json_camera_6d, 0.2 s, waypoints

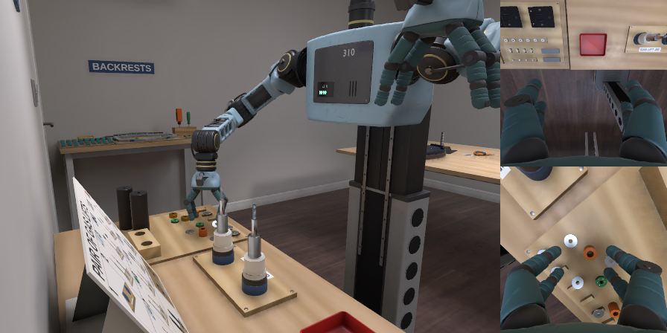R -130 145 990, -1 100 7, -100 -1 9, 61, tips 19 -38 131, 19 39 131, -19 39 131, -19 -38 131. L 242 -92 438, 1 98 21, -51 -18 84, 112, tips 19 66 131, 19 -66 131, -19 -66 131, -19 66 131. Base. Camera 416, 0 -98 -21
{"right": {"position": [-0.130, 0.145, 0.990], "rotation": [-0.089, 0.073, -0.993, -0.996, -0.012, 0.088], "gripper": 0.061, "thumb": [0.019, -0.038, 0.131], "index": [0.019, 0.039, 0.131], "middle": [-0.019, 0.039, 0.131], "ring": [-0.019, -0.038, 0.131]}, "left": {"position": [0.242, -0.092, 0.438], "rotation": [-0.859, 0.113, -0.499, -0.512, -0.179, 0.840], "gripper": 0.112, "thumb": [0.019, 0.066, 0.131], "index": [0.019, -0.066, 0.131], "middle": [-0.019, -0.066, 0.131], "ring": [-0.019, 0.066, 0.131]}, "base": [0.000, 0.000, 0.000]}

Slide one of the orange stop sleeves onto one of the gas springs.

{"right": {"position": [-0.141, 0.162, 1.012], "rotation": [-0.068, 0.201, -0.977, -0.998, -0.011, 0.067], "gripper": 0.060, "thumb": [0.019, -0.038, 0.131], "index": [0.019, 0.039, 0.131], "middle": [-0.019, 0.039, 0.131], "ring": [-0.019, -0.039, 0.131]}, "left": {"position": [0.242, -0.092, 0.438], "rotation": [-0.859, 0.113, -0.499, -0.512, -0.178, 0.840], "gripper": 0.112, "thumb": [0.019, 0.066, 0.131], "index": [0.019, -0.066, 0.131], "middle": [-0.019, -0.066, 0.131], "ring": [-0.019, 0.066, 0.131]}, "base": [0.000, 0.000, 0.000]}
